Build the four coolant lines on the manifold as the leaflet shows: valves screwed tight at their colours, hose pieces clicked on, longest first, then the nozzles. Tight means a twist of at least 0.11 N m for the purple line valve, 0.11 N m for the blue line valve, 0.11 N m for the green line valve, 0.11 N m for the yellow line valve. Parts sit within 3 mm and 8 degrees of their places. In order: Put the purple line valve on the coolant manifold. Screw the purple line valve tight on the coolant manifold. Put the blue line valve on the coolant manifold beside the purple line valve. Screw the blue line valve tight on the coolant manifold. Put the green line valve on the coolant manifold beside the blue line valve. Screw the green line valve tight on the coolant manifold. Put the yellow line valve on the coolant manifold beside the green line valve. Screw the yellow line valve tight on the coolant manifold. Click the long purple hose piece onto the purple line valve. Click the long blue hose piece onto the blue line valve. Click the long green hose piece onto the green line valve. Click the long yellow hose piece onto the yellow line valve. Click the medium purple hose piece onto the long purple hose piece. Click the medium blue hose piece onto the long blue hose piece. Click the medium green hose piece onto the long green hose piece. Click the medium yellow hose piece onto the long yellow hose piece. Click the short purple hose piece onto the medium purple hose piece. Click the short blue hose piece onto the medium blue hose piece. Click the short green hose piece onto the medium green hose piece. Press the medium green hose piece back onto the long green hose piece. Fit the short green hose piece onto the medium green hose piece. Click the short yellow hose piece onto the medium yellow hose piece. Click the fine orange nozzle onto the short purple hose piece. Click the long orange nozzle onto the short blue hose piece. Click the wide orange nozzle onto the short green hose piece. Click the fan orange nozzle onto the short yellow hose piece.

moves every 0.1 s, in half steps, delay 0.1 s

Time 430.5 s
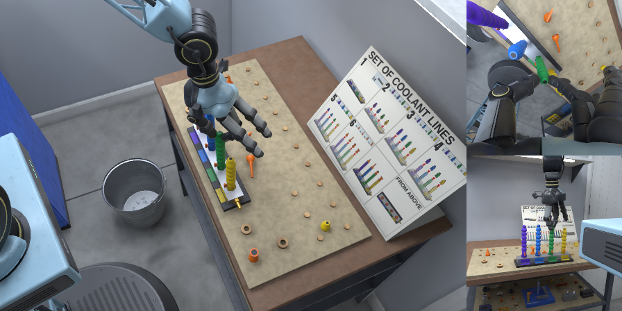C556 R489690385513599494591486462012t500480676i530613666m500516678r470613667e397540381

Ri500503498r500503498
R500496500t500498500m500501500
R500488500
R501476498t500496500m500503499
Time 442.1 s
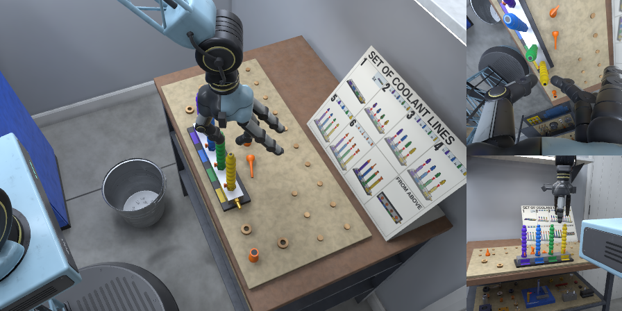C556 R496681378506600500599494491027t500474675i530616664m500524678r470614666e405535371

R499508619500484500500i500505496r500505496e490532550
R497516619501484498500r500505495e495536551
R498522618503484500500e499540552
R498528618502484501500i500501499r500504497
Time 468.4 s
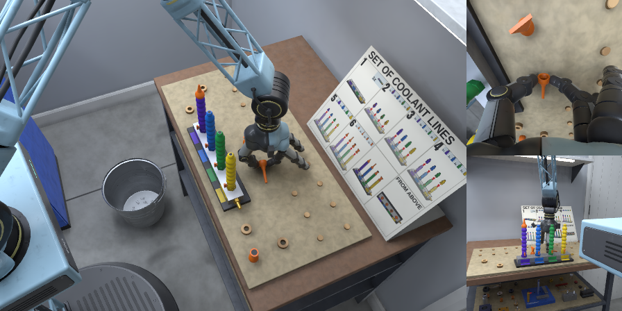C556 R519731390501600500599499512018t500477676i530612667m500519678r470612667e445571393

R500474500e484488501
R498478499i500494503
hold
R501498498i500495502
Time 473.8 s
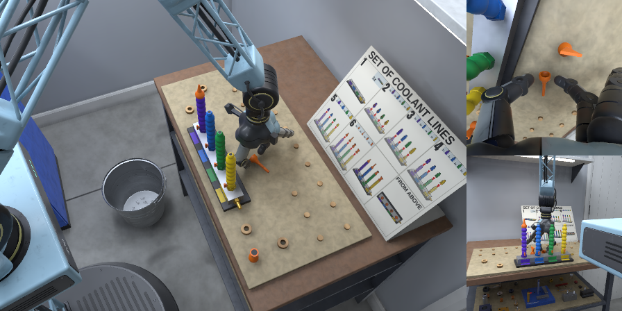C556 R513730395500600500568500573038t500468676i530622659m500530679r470624657e446565386

R500470500i500504496e485484497
R498476499502500501500e490486493
R502482497511498508500e516488475
R505490494525498521500i500503497e550496455
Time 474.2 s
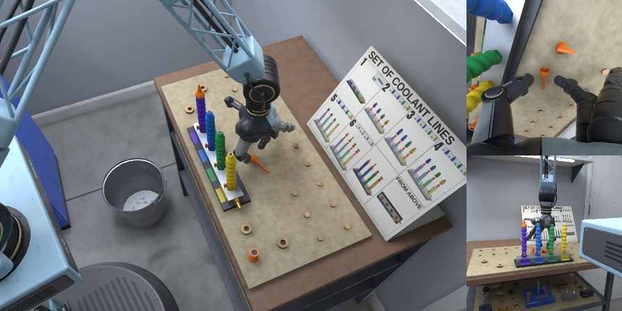C556 R512723396500600501568499573038t500468676i530622660m500530679r470624657e443561385

R509498492536496529500e576510444
R509500492545496533500e592526443
R509500492550496537500e595544448
R510500493548496536500i500503497e599552444
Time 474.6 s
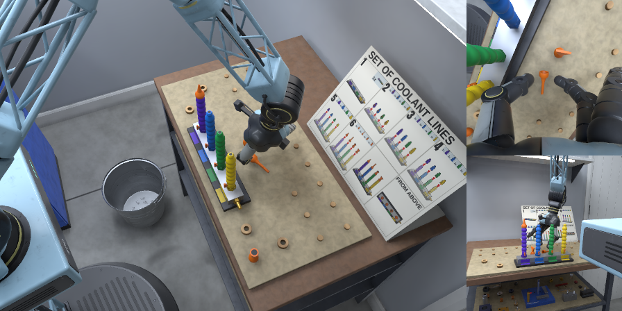C556 R513722394481595524567495574038t500468676i530621660m500530679r470624657e457563375

R508504493546498532500e599554434
R506502492541500528500
R505504494535500526500i500503497
R505504496526498519500
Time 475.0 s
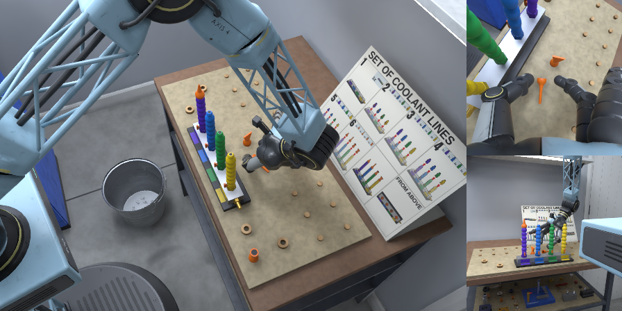C556 R513722394460576551567486573038t500468676i530620661m500530679r470624657e475573363

R502504497519500511500i500503497
R498500499511500508500i500503497
R500500500505500504500i500503497
Ri500503497
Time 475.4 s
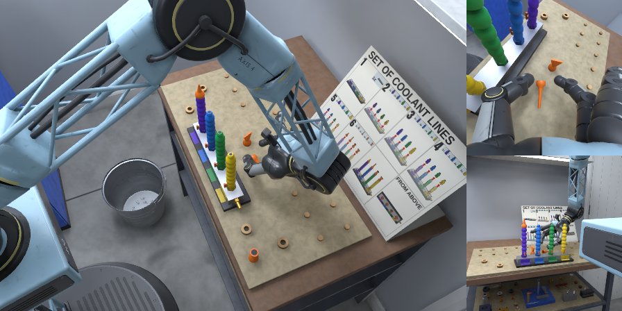C556 R513722393453564561568483571038t500468676i530618663m500530679r470624657e484580356

hold
Ri500505496
R500504500498502503500
R496512502494504505500i500506495
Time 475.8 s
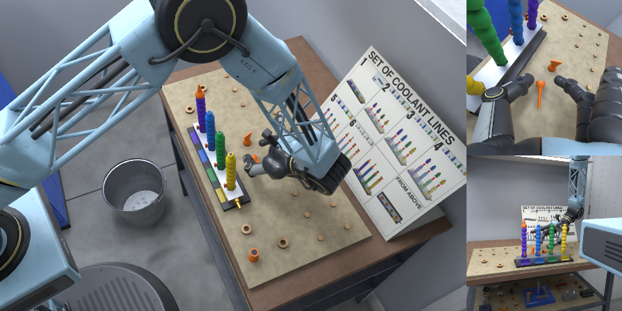C556 R514723393453564561568483571038t500468676i530616664m500530679r470624657e484580355

R495526504492504507500i500505496
R495536504494504508500i500504496e510532517
R498538503496502505500
R499534502
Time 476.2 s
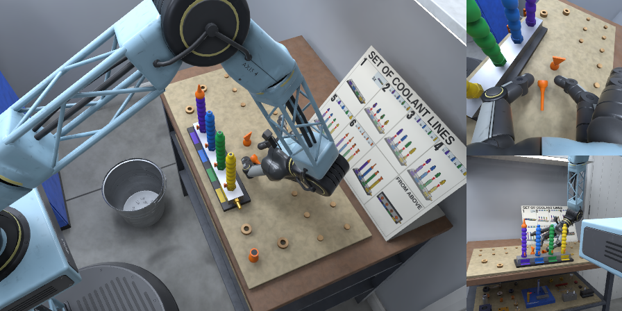C556 R513728394451564559571490570038t500468676i530622659m500530679r470624657e486584358

R500524500
R501518498
R500508500
R500508500
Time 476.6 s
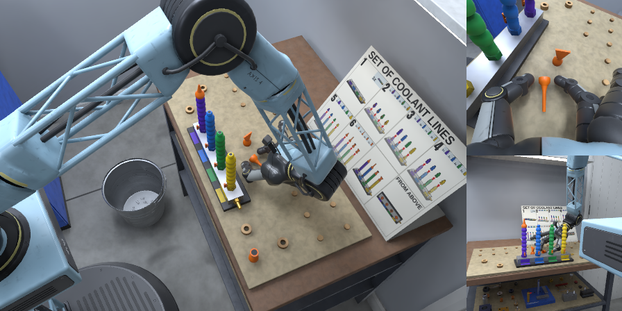C556 R513733394450564559571491570038t500468676i530624657m500530679r470624657e488589359

hold
hold
R500504500t500499500
R500500500
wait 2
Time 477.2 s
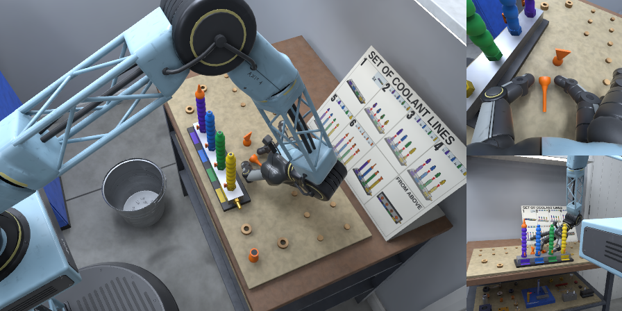C556 R513733394450564559571492569038t500469676i530624657m500530679r470624657e487589359

Rt500504500m500495500
Rt500505500m500494499
Rt500505500m500494500
Rt500506500m500494500
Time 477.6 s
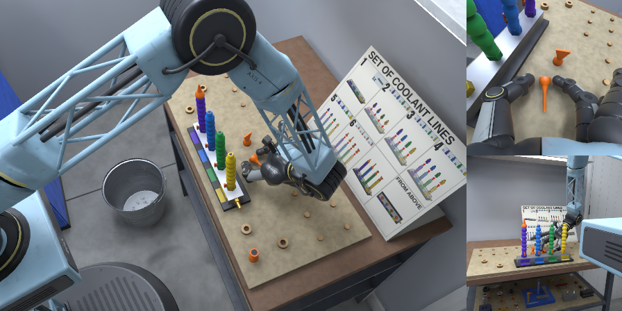C556 R512733394451564559571491569032t500470676i530624657m500526678r470624657e487589359

Rt500506500m500495500
Rt500506500m500494500
R502500501500500500500t500506500m500494500
Rt500507499m500494499
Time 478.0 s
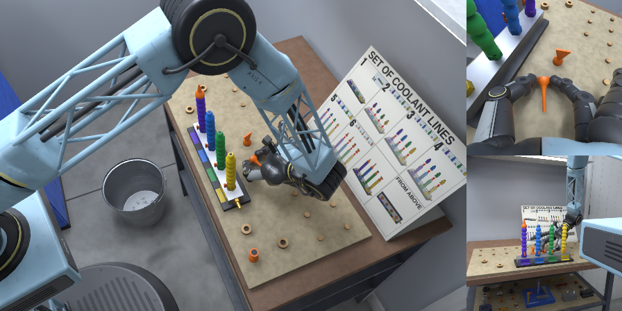C556 R513733394451564559571491569021t500475677i530624657m500520679r470624657e487589359

Rt500503499m500497499
Rt500505498i500498502m500493497r500499501
Rt500507497i500493506m500488495r500494505
Rt500505498i500493506m500492497r500491507
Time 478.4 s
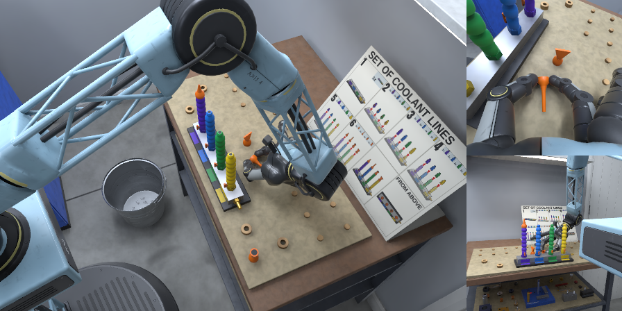C556 R513733394451564559571491570019t500476676i530623658m500518678r470624658e488589359

R500498500t500504498i500492506m500494498r500492506
R500492500i500492506r500493505
R500484500i500492506r500492505
R497480500i500493505r500493505
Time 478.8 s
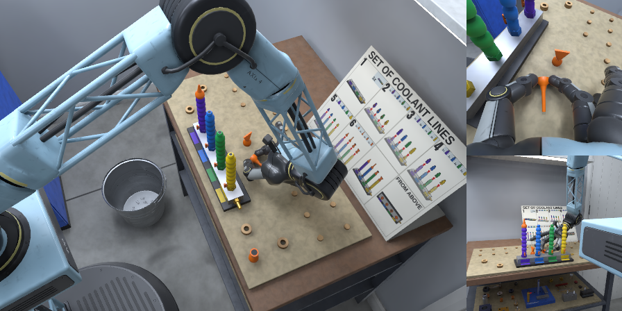C556 R513732394451564559571491569018t500476676i530613666m500518678r470614666e487588358

R497478500
R500474500
R503478500
R500490500
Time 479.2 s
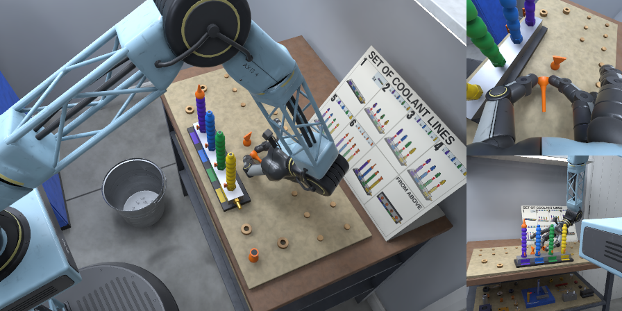C556 R513727394451564559571491569018t500476676i530608670m500518678r470608670e485584358

hold
R500500500
hold
R500492500e495498506
R500482500
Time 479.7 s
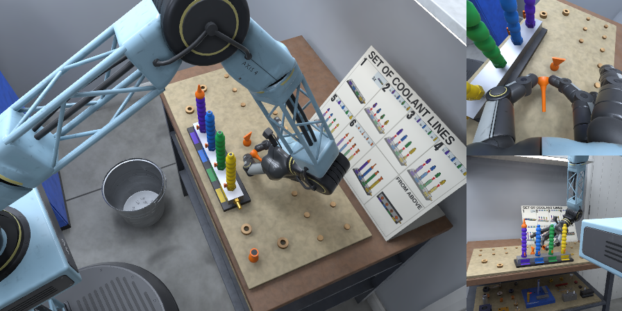C556 R513726394451564559571491569018t500476676i530608670m500518678r470608670e485583357

R500472500491502498500
R500466497476506499500
R498472499461510499500i500499500r500499500e444450536
R499486502448514496500t500505498i500498501m500493497r500498501e442448532
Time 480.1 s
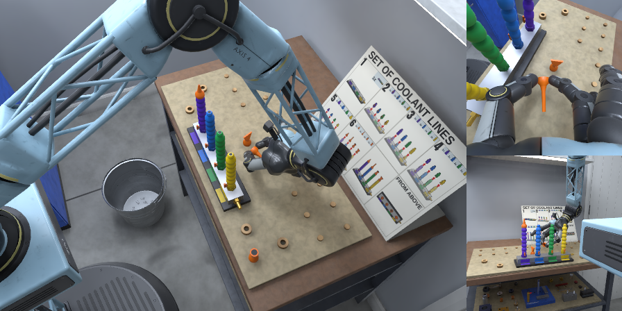C556 R513721394452569554573497568018t500476676i530608670m500518678r470608670e480577361

R501494498439516495500t500507498i500496502m500491497r500496502e443452530
R501496498440518490500i500493504m500490496r500493504e445460531
R500500500442518487500t500508498i500492504m500489496r500493504e448472536
R500502500445518487500i500493504m500488496r500493503e452484542
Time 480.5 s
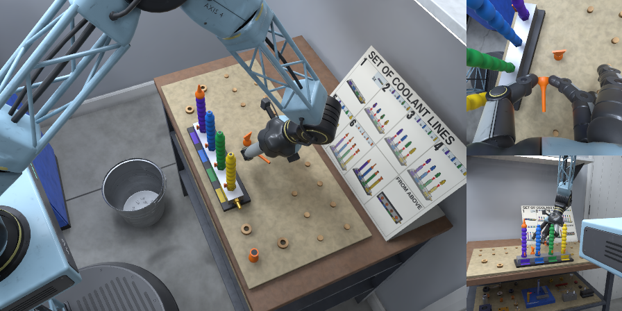C556 R513719393460587528581519555018t500476676i530604672m500518678r470604672e468568367

R501502498445518487500i500495502r500495502e454496548
R501504498446518482500i500496502r500496502e454504553
R500506500445518480500e455512558
R500508500447520478500e458524564
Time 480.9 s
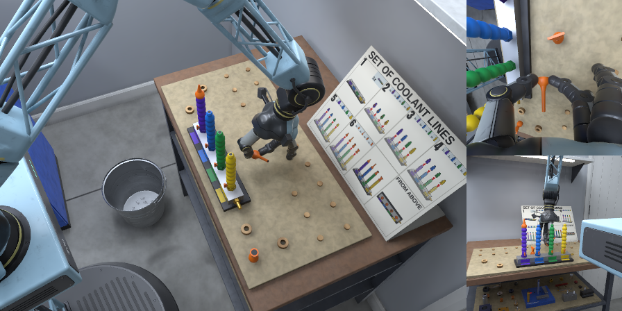C556 R514720391473596492591528530018t500476676i530596676m500518678r470596676e457567379

R502510501446520475500e459534569
R500514500446520472500e462544572
R500516500447518471500e460558578
R501520498447518468500e448578591
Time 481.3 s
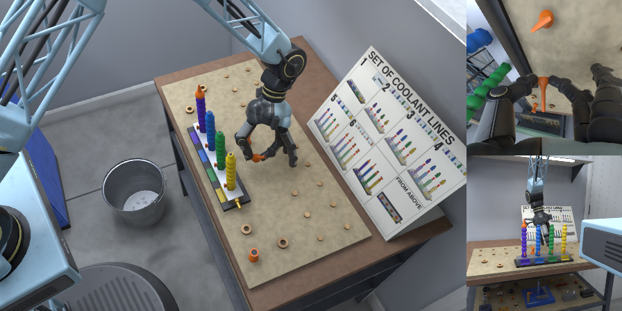C556 R515721391485591463598520508018t500476676i530595676m500518678r470595676e451573390

R501522498449516468500e439594597
R500526500458512469500
R500528497466510475500
R500526497481504486500
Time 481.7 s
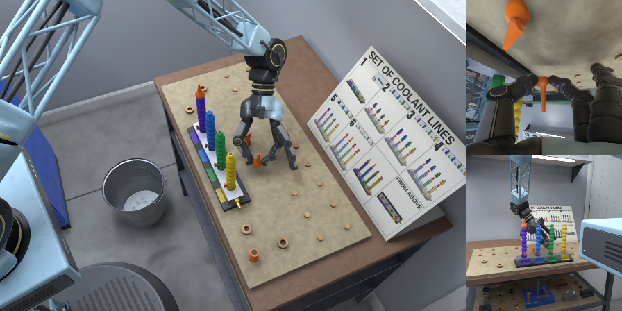C556 R515725390497576435600497492018t500476676i530595676m500518678r470595676e440590408

R500522500492500494500
Rt500507498m500490497r500499500
Rt500505499i500501499m500494498r500501499
R500500500t500504499i500506497m500495498r500506497
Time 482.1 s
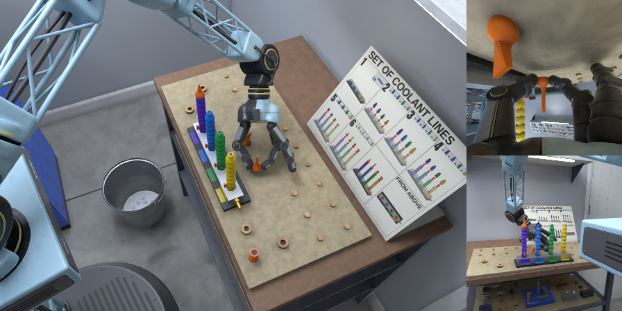C556 R515730389500569428599489490018t500476676i530595676m500518678r470595676e438599413

Ri500508496r500509496
Ri500509496m500494498r500509496
R500504500502500501500i500506497r500506497
R500510500
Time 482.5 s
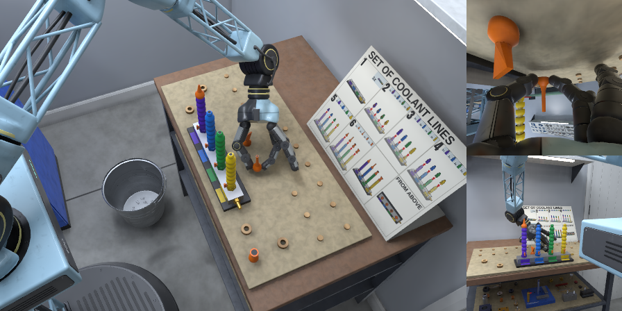C556 R515730390500569428599489490019t500476676i530602673m500518678r470603673e437599413

R500512500502500501500i500502498r500502498
R500508500
R500504500
hold
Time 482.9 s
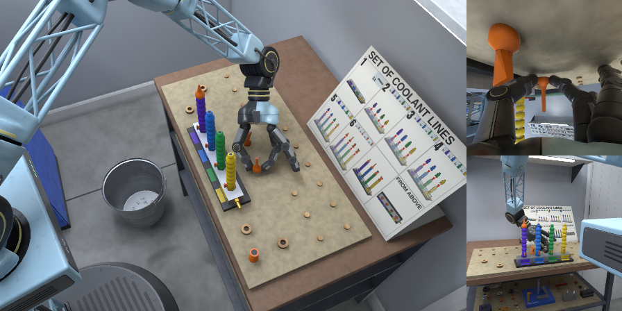C556 R515732390500570429599490490019t500476676i530606670m500518678r470606670e438600413

hold
hold
R501504498
R501508498
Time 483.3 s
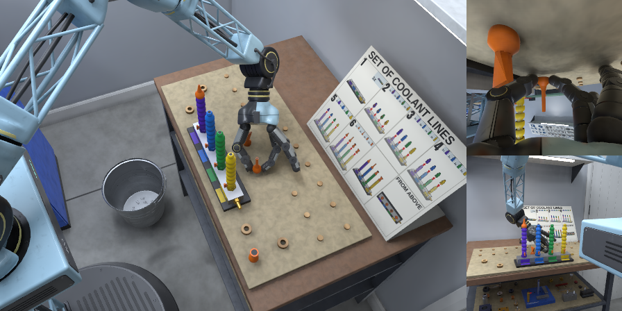C556 R515732390500570429599490490019t500476676i530607670m500518678r470606670e439600413

R500506500
Ri500500501m500493497
Rt500505498i500497502m500491497r500498502
R500506500501500498500t500506498i500494504m500490496r500495503
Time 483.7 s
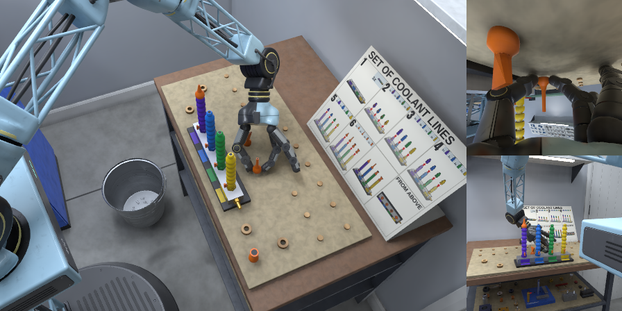C556 R515732390500570429599491490018t500476676i530607670m500518678r470606670e439600413

Rt500507498i500493504m500489496r500492504
Rt500505498i500495502m500491497r500495502
Rt500502499i500500499m500497499r500502499
Rt500499500i500503499m500501500r500506497
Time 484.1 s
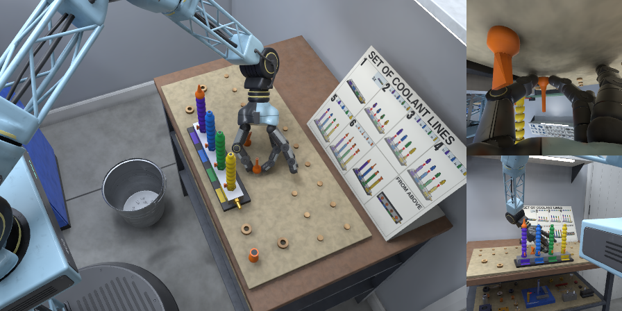C556 R515732389500570429599490490018t500476676i530603672m500518678r470600673e439600413

Ri500501500
Rt500499500i500501500m500501500
Rt500498501
Rt500496501m500502500
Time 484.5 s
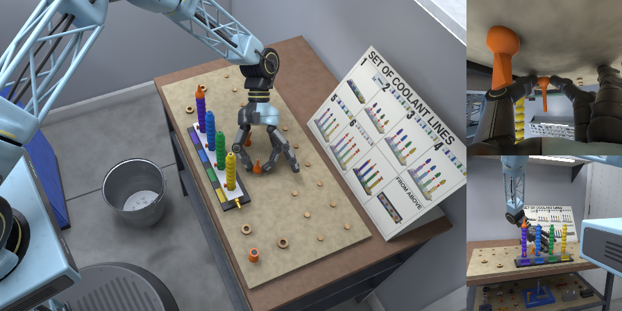C556 R515732389500570429599490490021t500476675i530605671m500521678r470605671e439600413

Rt500491501i500505497m500508500r500507496
Rt500487500i500508495m500510499r500512492
Rt500486501i500516489m500507500r500513491
Rt500486501i500513490m500503500r500511491
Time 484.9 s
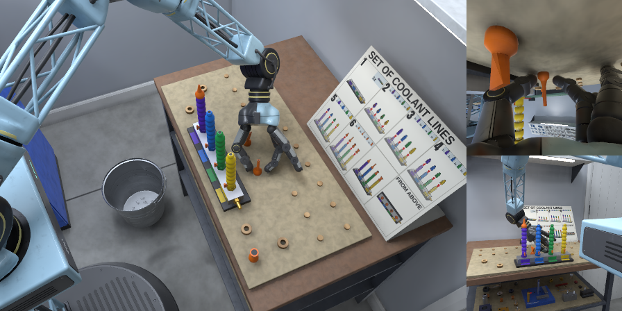C556 R516733389500570429599490490032t500473674i530611668m500528678r470614666e439600413

Rt500487502i500510492r500508494
Rt500487502r500505496
R496502502t500488502i500503497
R495498506t500488502i500501499
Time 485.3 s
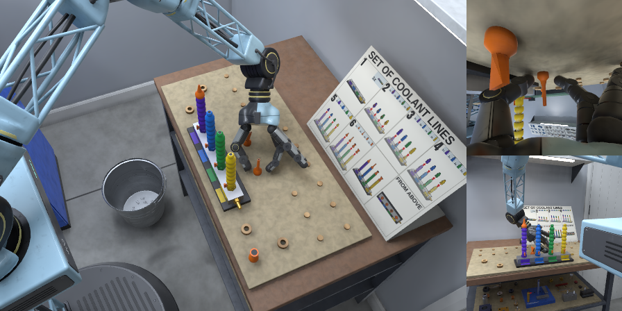C556 R516732390500570429599490490038t500468674i530624658m500530678r470624658e439600413

R496494512t500490502i500501499r500503497
R498486516t500494502i500503497
R500480520t500504500
R500476520t500509499
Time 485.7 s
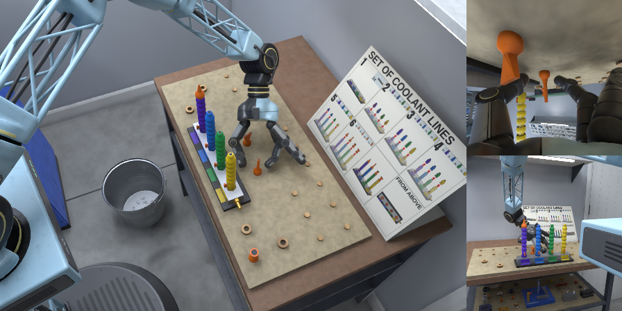C556 R515730393500570429599490490049t500457677i530623659m500530678r470622659e438599413

R501474513t500510499
R500470503504504498500
R500460490518514489500
R499454482534526478500t500502500
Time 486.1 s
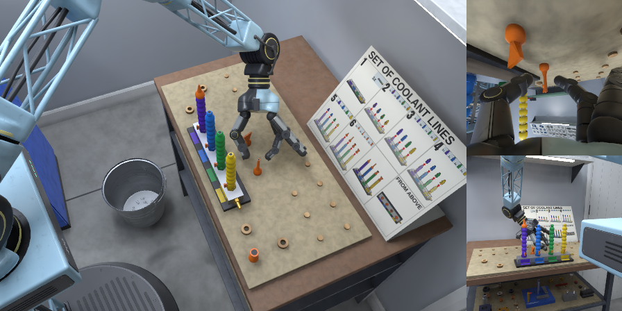C556 R515724395500572431599488488040t500467676i530622659m500530678r470622659e437596412

R498458479546536472500e478394452
R499468477551542471500
R501474476551546475500
R500478473551546481500
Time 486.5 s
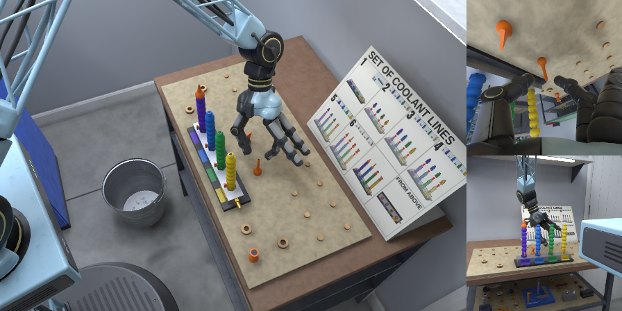C556 R515717391502591459587478455038t500468676i530622659m500530678r470622659e433574402

R501486476548542486500
R500492483540534490500
R501498488528526496500
R500502493518516499500
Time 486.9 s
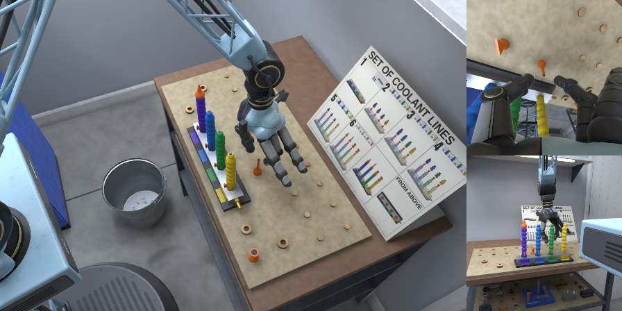C556 R515714387504599489568489427038t500468676i530622659m500530678r470622659e438557384

R500502497513508499500
hold
R500500497
hold
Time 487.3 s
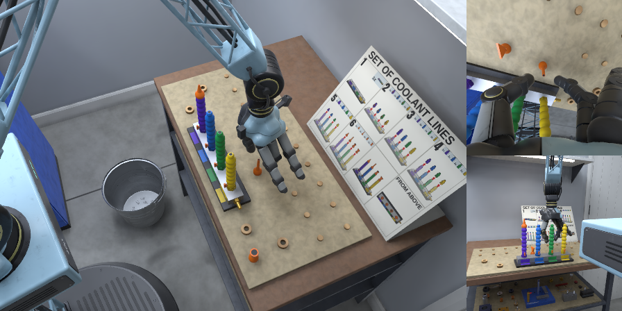C556 R515715386504600496563494423038t500468676i530622659m500530678r470622659e442553377

hold
R502504501
R502514501
R502530501
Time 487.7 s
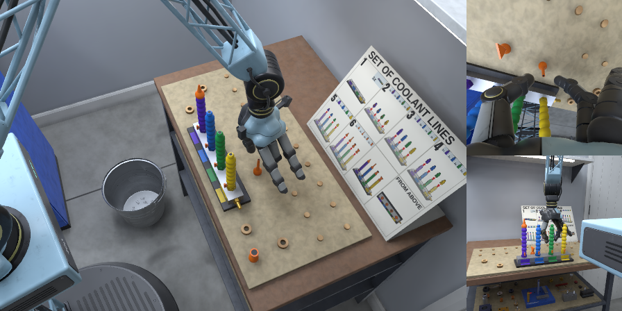C556 R515715386504600496563495423038t500468676i530622659m500530678r470622659e442554377

R502546501
R500554500
R500554500
R500544500
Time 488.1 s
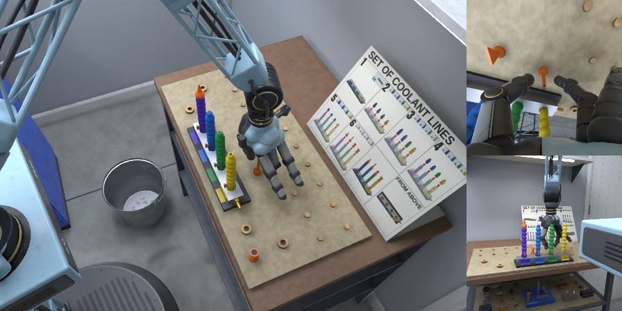C556 R515726387503600496563495423038t500468676i530622659m500530678r470622659e447559380

R498530499
R498516499
hold
R500502500
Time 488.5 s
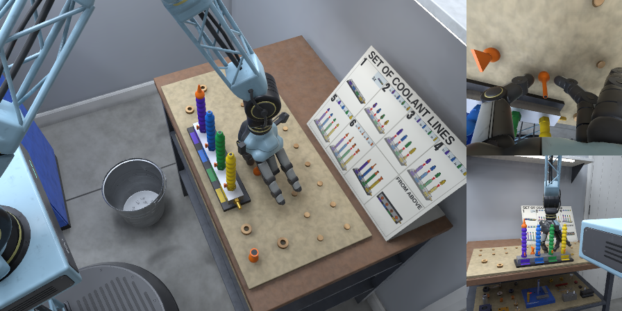C556 R515731387504600496564495423038t500468676i530622659m500530678r470622659e451563381

hold
Ri500503498r500502498
Rt500504500m500496500
Rt500505500m500495500
Rt500505500m500495500r500503497
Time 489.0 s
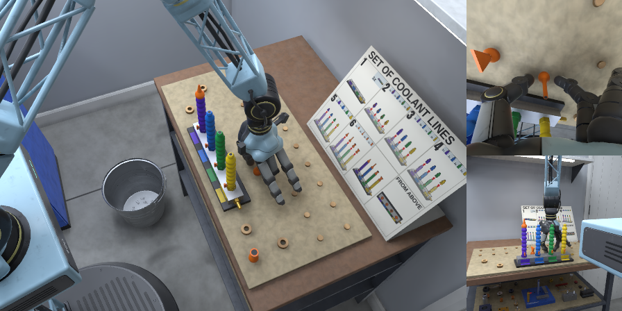C556 R515731387504600496563495423037t500469676i530623658m500529678r470622660e451564381

Rt500505500m500495500
Rt500505500m500495500
Rt500505500m500495500
Rt500505500m500495500
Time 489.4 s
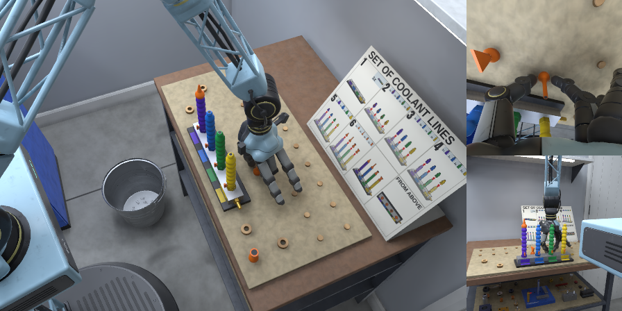C556 R515731387504600496563495423024t500475676i530624657m500523678r470621660e451564381

Rt500505500m500495500
Rt500505500m500495500
Rt500505498i500499501m500492497r500503497
R501492498i500497503r500502498
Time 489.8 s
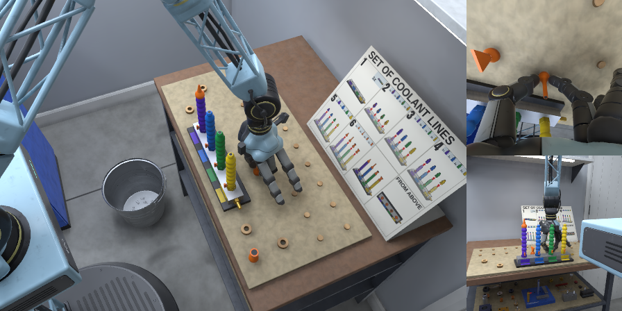C556 R515731387504600496563495423015t500479676i530624657m500518679r470621660e451564381

R501478498t500506498i500495504m500491497r500501499
R497456500i500495504r500501499
R493434502500498500500t500505499i500496503
R488410506500494500500t500505498i500497503m500494498r500501499
